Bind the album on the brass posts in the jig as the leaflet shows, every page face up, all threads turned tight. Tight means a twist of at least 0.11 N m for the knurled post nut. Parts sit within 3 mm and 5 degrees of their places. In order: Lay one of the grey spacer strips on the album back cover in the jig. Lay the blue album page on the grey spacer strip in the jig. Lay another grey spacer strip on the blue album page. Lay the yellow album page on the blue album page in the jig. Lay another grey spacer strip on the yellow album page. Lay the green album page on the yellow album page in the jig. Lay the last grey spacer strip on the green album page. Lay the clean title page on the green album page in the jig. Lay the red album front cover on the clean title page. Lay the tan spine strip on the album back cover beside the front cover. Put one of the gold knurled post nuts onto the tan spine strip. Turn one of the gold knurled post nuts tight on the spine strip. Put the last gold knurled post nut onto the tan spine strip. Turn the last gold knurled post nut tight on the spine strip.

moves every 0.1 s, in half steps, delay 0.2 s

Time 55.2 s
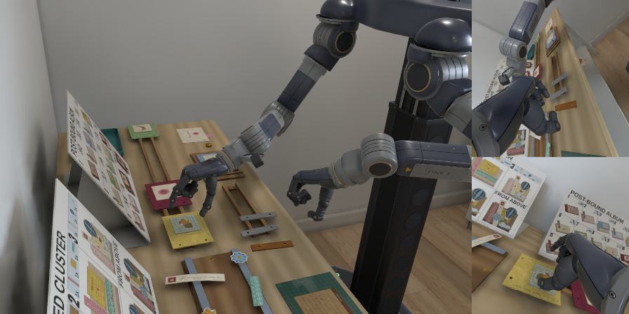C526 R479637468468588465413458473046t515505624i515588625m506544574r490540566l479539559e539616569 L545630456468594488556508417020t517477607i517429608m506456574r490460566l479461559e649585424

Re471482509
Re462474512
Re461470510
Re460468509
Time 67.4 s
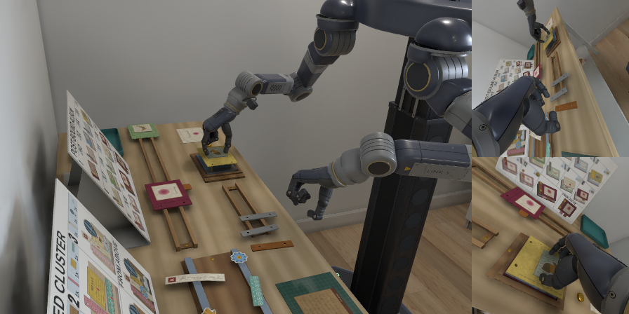C526 R491641558502600492406499466031t515515624i515577625m506545563r490542556l478541551e563607632 L545630456468594488556508417020t517477607i517429608m506456574r490460566l479461559e648585424

R503504500
hold
hold
R501500502
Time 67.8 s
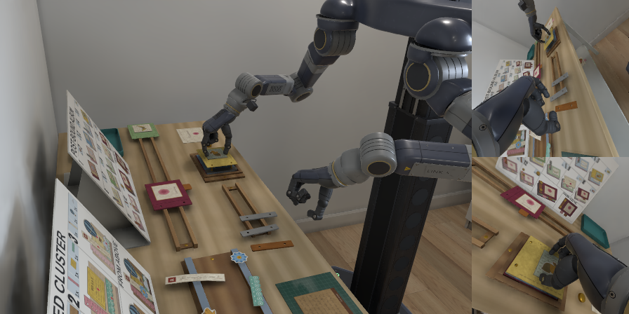C526 R491642558502600492406499466031t515515624i515577625m506545563r490542556l478541551e564607631 L545630457468594488556508417020t517477607i517429608m506456574r490460566l479461559e648585424

hold
hold
R503508500
R503518500
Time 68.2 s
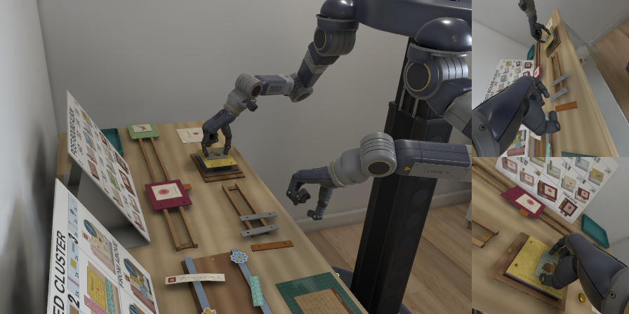C526 R491643558502600492406499466031t515515624i515577625m506545563r490542556l478541551e564607631 L545630456468594488556508417020t517477607i517429608m506456574r490460566l479461559e648585424

R503516500
R501510502
R501506502
hold
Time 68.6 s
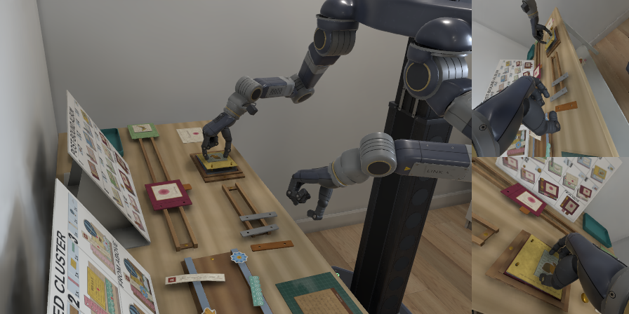C526 R491646558502600492406499466031t515515624i515577625m506545563r490542556l478541551e565608631 L545630457468594488556508417020t517477607i517429608m506456574r490460566l479461559e648585424

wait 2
Rt500505500i501494500m500500501
Rt500501500i501500500m500499505r500499502l500500503
Rt500495500i500507500m500499509r500499505l501498507
Rt500493500i500509500m500501508r500499509
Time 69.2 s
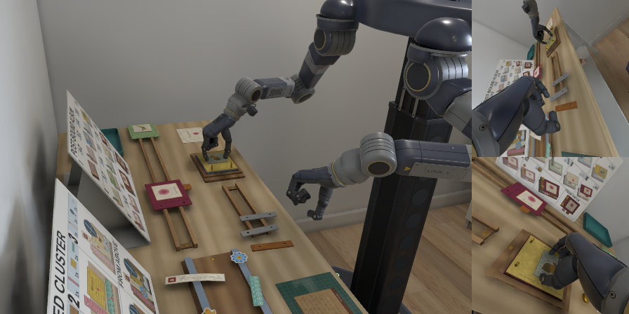C526 R491646558502600492406499466031t515515624i515577625m506545563r490542556l478541551e565608631 L545630456468594488556508417020t517477607i517429608m506456574r490460566l479461559e648585424

Rt500493500m500500506r500499507l500499503
Rm500500504l500500502
Rr500500502l500500502
hold
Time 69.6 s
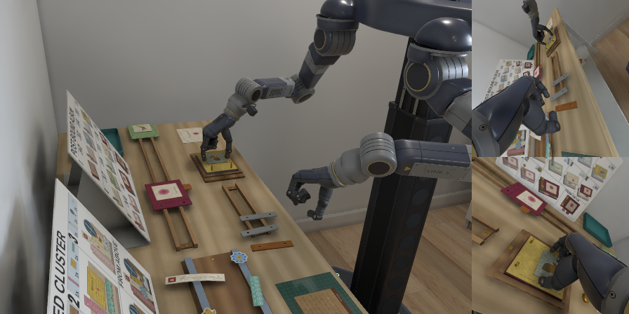C526 R491646558502600492406499466042t515508624i515585625m506544573r490540565l478539557e565608631 L545630456468594488556508417020t517477607i517429608m506456574r490460566l479461559e648585424

hold
hold
R500480500e485490508 L490504516498506504500
R497462500500496500500t500498500i500503500e475482511 L476512534497514508500
R487460503503484500500 L462520554495520512500
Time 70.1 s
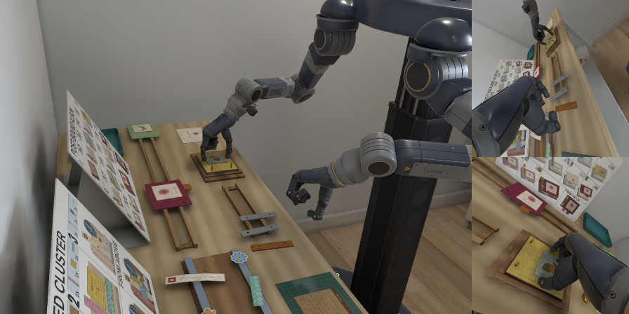C526 R491646558502600492406499466043t515507624i515586625m506544574r490540566l479539559e565608631 L544630457468594488556508417020t517477607i517429608m506456574r490460566l479461559e648585424

R474468507503474500500 L453524565495526518500
R467474508501468502500 L449526569496528520500
R467478508501464502500 L453524565496524517500
R467480508503464503500 L462524554499516511500
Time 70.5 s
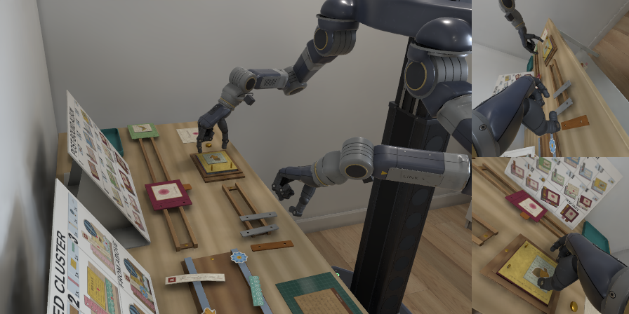C526 R487638559503600494412500453046t515506624i515588625m506544574r490540566l479539559e558602634 L535635469456590491540510409020t517477607i517429608m506456574r490460566l479461559e639591423

R466480506503464503500 L472524541501510507500
R466480506503464503500 L479522531
R466480506501464504500 L484518524500502503500
R466480506501462504500 L492510515
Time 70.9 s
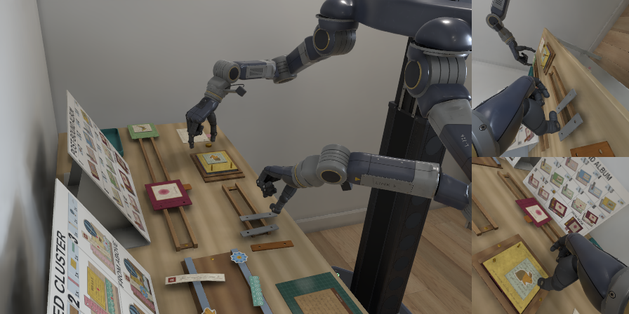C526 R479634560502600497428500431046t515506624i515588625m506544574r490540566l479539559e549593638 L526640480449586496528512405020t517477607i517429608m506456574r490460566l479461559e628598424

R467480508501462504500
R467480508501464504500
R466482506501464504500 L502500499
R466482506501464504500e457476481
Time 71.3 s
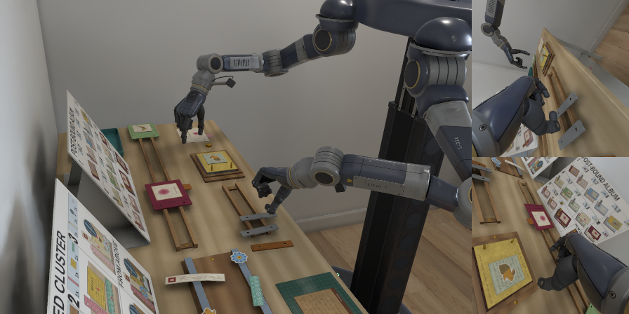C526 R470629562500600499453499412046t515506624i515588625m506544574r490540566l479539559e540586636 L524642482449586496528512405020t517477607i517429608m506456574r490460566l479461559e624600425

R466482506501464504500
R465480509501464504500
R465480509501464504500 L503498500
R464480507501470504500
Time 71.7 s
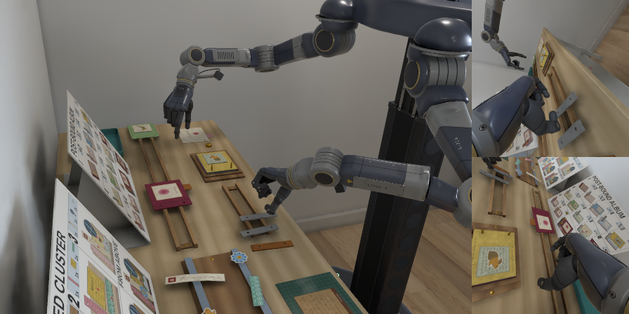C526 R463626563498600499475499403046t515506624i515588625m506544574r490540566l479539559e533583633 L524643482449586496528512405020t517477607i517429608m506456574r490460566l479461559e624601425

R461480507501478504500
R464480507500484503500
R470482505500490500500
R484488503
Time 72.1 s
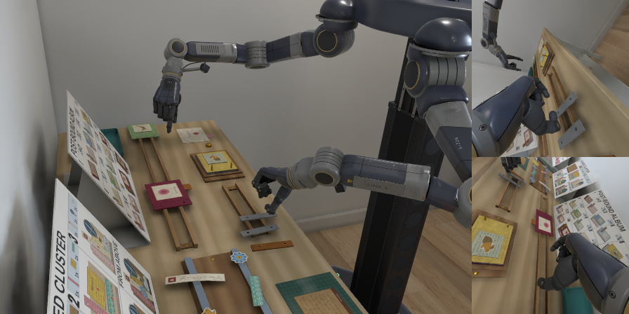C526 R453622565495600499497499400046t515506624i515588625m506544574r490540566l479539559e522577625 L524642482449586496528512405020t517477607i517429608m506456574r490460566l479461559e625600425

R497496503501500502500
hold
hold
hold
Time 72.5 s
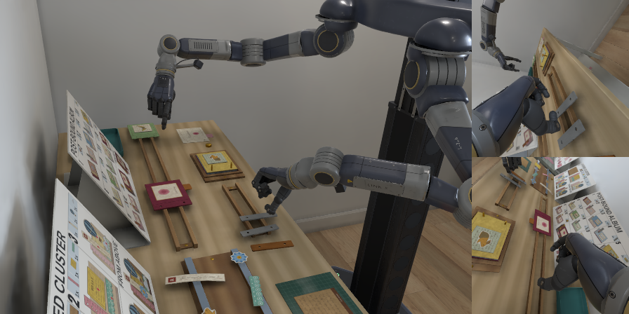C526 R451620566495600499499499400046t515506624i515588625m506544574r490540566l479539559e520576623 L524642482449586496528512405020t517477607i517429608m506456574r490460566l479461559e625600425

hold
R502498499
hold
L503500497
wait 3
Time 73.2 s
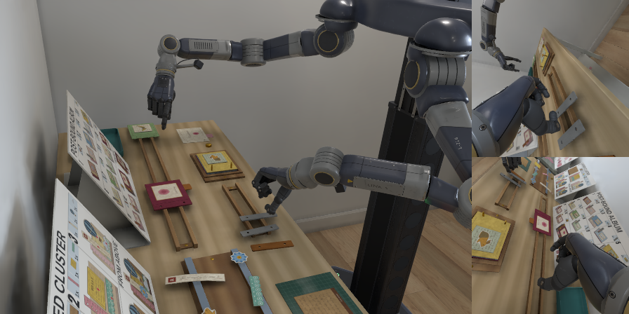C526 R451620565495600499498499400046t515506624i515588625m506544574r490540566l479539559e520575623 L524643482449586496528512405020t517477607i517429608m506456574r490460566l479461559e625600425

L500502500499500493500
L497508500500500484500
L494514500499500474500
L493516501499500469500
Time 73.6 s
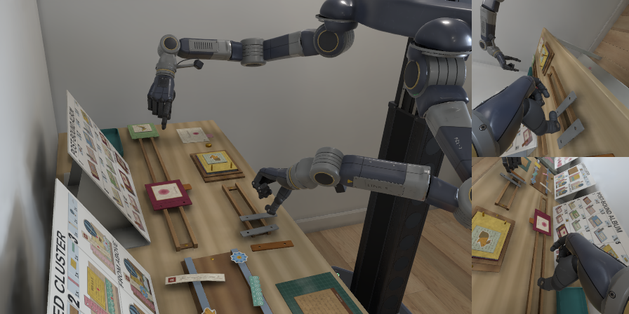C526 R451620565495600499498499400046t515506624i515588625m506544574r490540566l479539559e520575623 L524643482450587495528511405020t517477607i517429608m506456574r490460566l479461559e624600425

L493518501499502466500
L494518500501502467500e430478490
L494518500500500473500
L496518501500500479500
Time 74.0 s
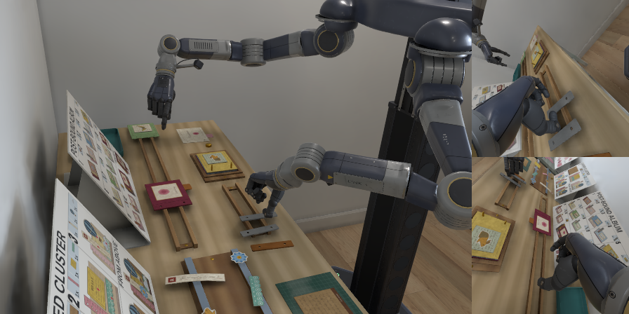C526 R451620565495600499498499400046t515506624i515588625m506544574r490540566l479539559e520575623 L523647482471595495529504404020t517477607i517429608m506456574r490460566l479461559e611598422

L500524500499500487500
L502526499
L503516500
L503506500
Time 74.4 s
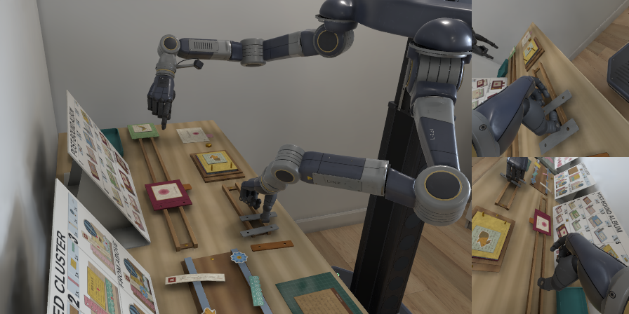C526 R451620565495600499498499400046t515506624i515588625m506544574r490540566l479539559e521576623 L522651482487599496529500404020t517477607i517429608m506456574r490460566l479461559e602595422

Li499499501
hold
Lt500496500i500503501
Lt500495500i500504501
hold
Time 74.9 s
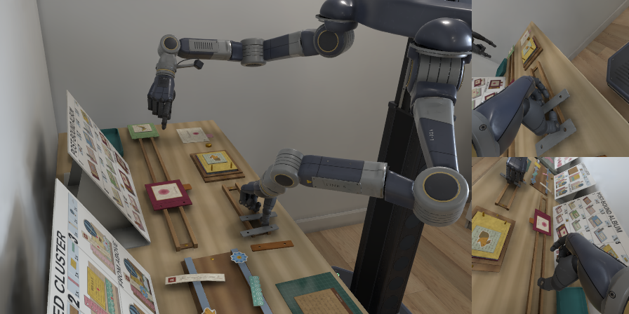C526 R451620566495600499498499400046t515506624i515588625m506544574r490540566l479539559e520576623 L522653482487599496530500404019t517477607i517430607m506456574r490460566l479461559e602596422

L503504497t501497500i501504501
Li501504501
Lt501498500i501504501
Lt500498500i500504501
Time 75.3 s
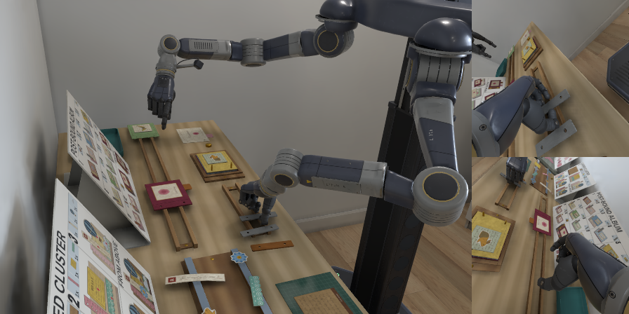C526 R451620566495600499498499400046t515506624i515588625m506544574r490540566l479539559e520576623 L522653482487599496530500404013t517472607i518434607m506456574r490460566l479461559e602596422

Lt500497500i500504501
Lt500497500i500504501
Lt500497500i500504501
Lt500500499i500501500
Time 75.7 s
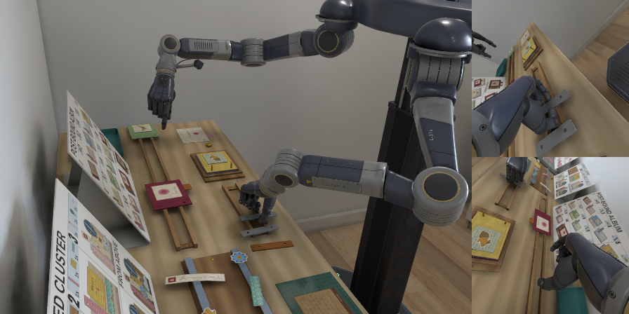C526 R451620566495600499498499400046t515506624i515588625m506544574r490540566l479539559e520576623 L522653482487599496530500404008t517470607i518438607m506456574r490460566l479461559e602596422

Lt500498498i500503499m500500498r500500498l500499499
Lt501495497i501505497m500500497r500500497l501500497
Li501504498m500500497
Lm500500497r500500497l501500497
Lt500496498m500500497r500500497l501500497
Lm500500497
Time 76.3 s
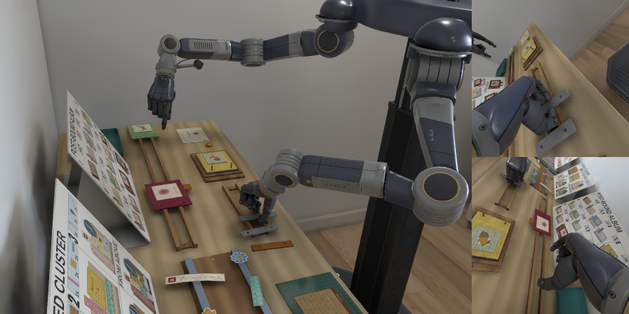C526 R451620566495600499498499400046t515506624i515588625m506544574r490540566l479539559e520576623 L522653482487599496530500404007t518469606i518438607m507456572r490460563l479461557e602596422

Lm500500497r500500497l500500498
hold
Lm500500497r500499497l500499498
hold
Lm500500497r500499498
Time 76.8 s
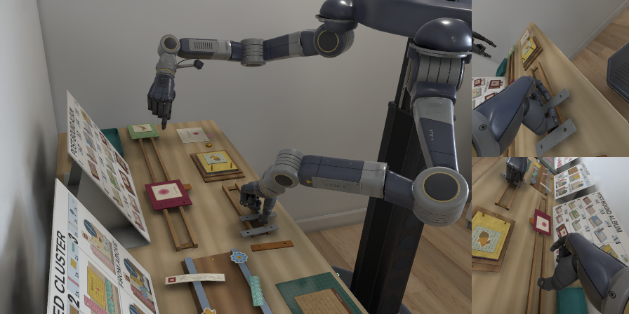C526 R451620566495600499498499400046t515506624i515588625m506544574r490540566l479539559e520576623 L522653482487599496530500404007t518469606i518438607m507456566r490459559l479460553e602596422

L503496497m500500497l500499499
L503490497
L503482500m500499498r499499499
L503478500
L502470499t500499499i500504499m500499500l500499499
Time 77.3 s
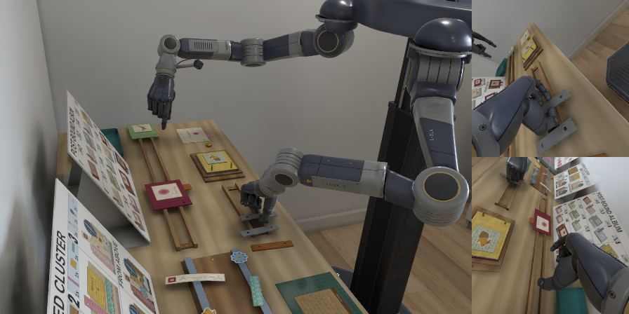C526 R451620565495600499498499400046t515506624i515588625m506544574r490540566l479539559e520576623 L522652482487599495530500404007t518469606i518438607m507456563r490459557l479459552e602596422

L500460503t500500499i500503499m500500502r500499500l500500501
L494460521m500501503r500500502
L485464540m500501504l501501502e456482501
L474478565500498497500r500501502l501501502e434486513
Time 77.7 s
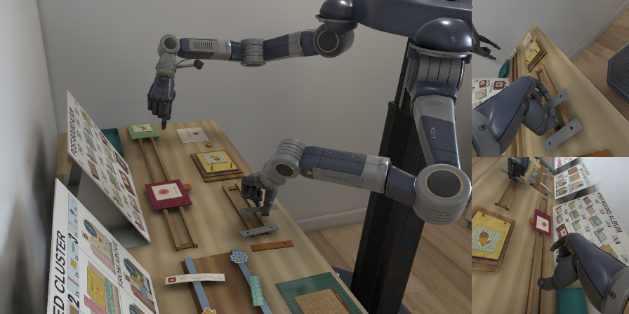C526 R451620565495600499498499400046t515506624i515588625m506544574r490540566l479539559e520576623 L522645482487599495530500404008t518469606i518438608m507455563r490458557l478459552e600593421

L465492584e419496528
L461500595503498497500e414500541
L462500597503498497500m500500501r500500501
L461500595502498499500t500498499
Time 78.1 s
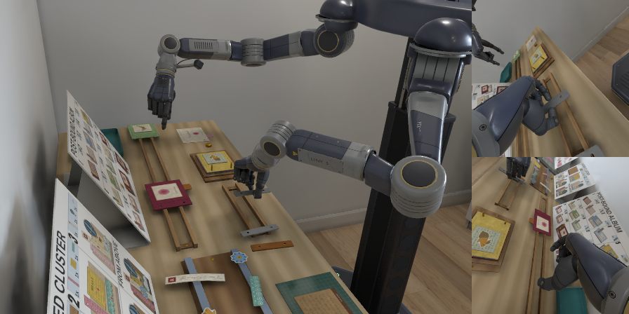C526 R451620565495600499498499400046t515506624i515588625m506544574r490540566l479539559e520576623 L515641498489599495530499405008t518470606i518438607m507456567r490459559l479460554e583591426

L462500594502498499500i501503498m500500499r500499499
L464500590502498499500t500497499i501504498m500500498r500499498l500499499e429490562
L465502584i501505498m500500497l500499498e436488561
L471506568500498500500t500496498r500499498e452494555
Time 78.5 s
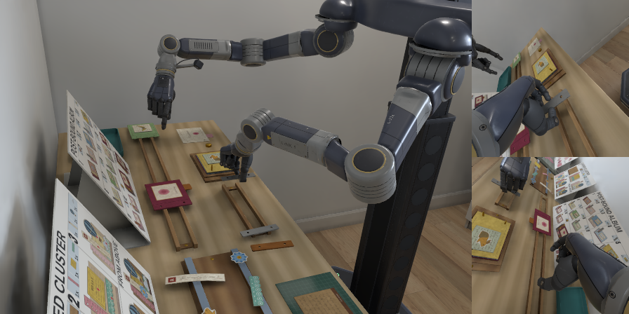C526 R451620566495600499498499400046t515506624i515588625m506544574r490540566l479539559e521575623 L506641519491600496532499405007t518469606i518438607m507456567r490458559l479460554e566590439

L479512552m500499498r500499498l500499498e469500546
L483512539t500495498i501506498m500499498e479502537
L488512529t499497498i500505498e485504529
L495508515m499500500e493502517
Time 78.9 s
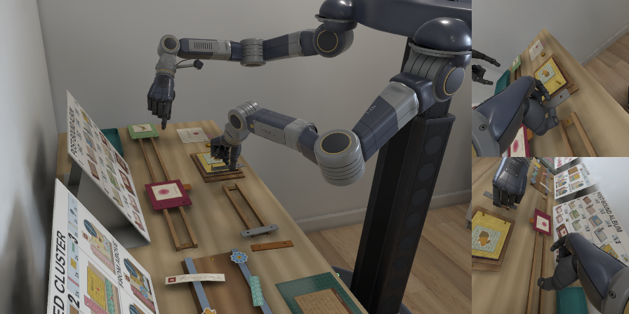C526 R451620566495600499498499400046t515506624i515588625m506544574r490540566l479539559e521575623 L500643533492600496533499406007t518469607i518438607m507455564r490457557l478459552e558589449

Lt499498499i500503499m500501502r500501501l501501502e498500504
L503498500501500502500m500501503r500501502
Lm500501503r500501503l501501503
L503498497i501504498
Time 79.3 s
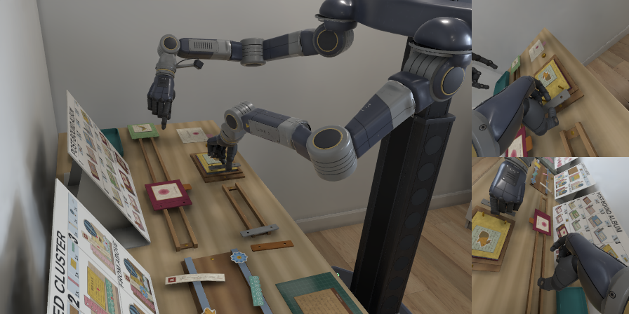C526 R451620566495600499498499400046t515506624i515588625m506544574r490540566l479539559e521575623 L499645536492600496533499406007t517469607i518438608m506456564r490458557l479459552e557589451

hold
hold
hold
L498496513502500499500
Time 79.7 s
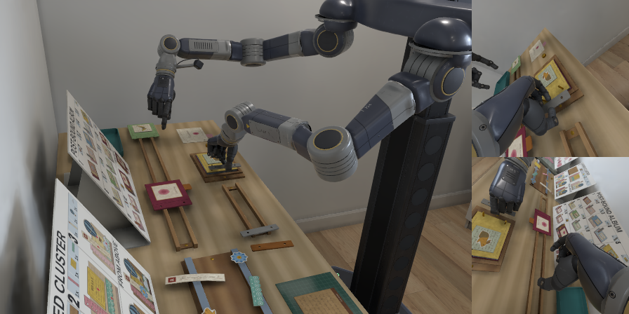C526 R451620566495600499498499400046t515506624i515588625m506544574r490540566l479539559e521575623 L499645536492600497533499406007t517469607i518439608m506456566r490458560l479459554e557589451

L492494528504500499500
L491494535
L492496533503500500500
L496502522503500500500
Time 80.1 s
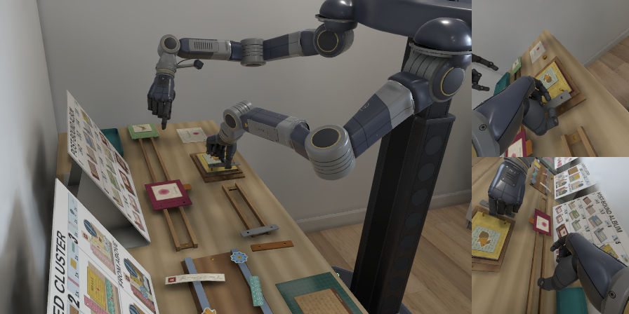C526 R451620566495600499498499400046t515506624i515588625m506544574r490540566l479539559e521575623 L497644540492600498533501406007t517469607i518439608m506456566r490458560l479459554e555589455

L499508508
L503506500
hold
hold
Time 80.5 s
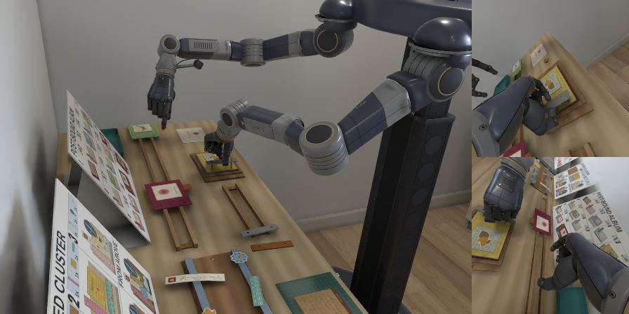C526 R451620566495600499498499400046t515506624i515588625m506544574r490540566l479539559e521575623 L496645545493600499533502406007t517469607i518439608m506456566r490458560l479459554e554590458

hold
hold
L503500500503500500500m500500501
L503500500504500499500
L502500499
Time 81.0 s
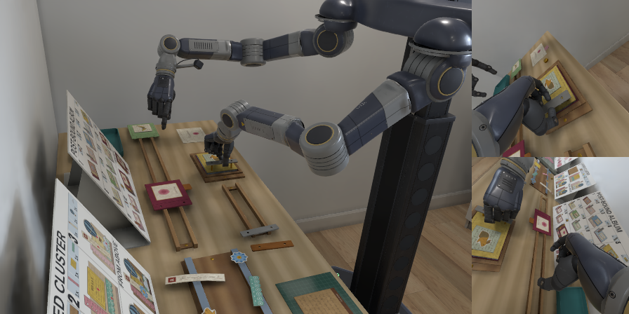C526 R451620566495600499498499400046t515506624i515588625m506544574r490540566l479539559e521575623 L496645545493600500533503406007t517469607i518439608m506456567r490458560l479459554e554590458

L502500499502498499500
L503502500
L502502499
L502504499
